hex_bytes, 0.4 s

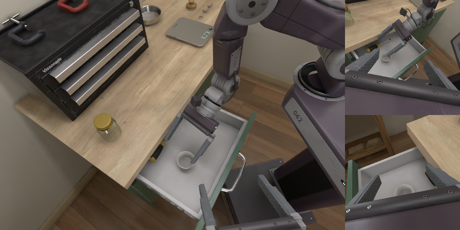R -11 603 241, -55 61 -57, -72 -1 69, 110. L 96 403 74, -8 62 78, 99 -3 13, 110. Camera 1517, -5 85 53, 100 6 0

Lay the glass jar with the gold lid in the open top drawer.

AF2AB25B6696845905000800800800800800800000
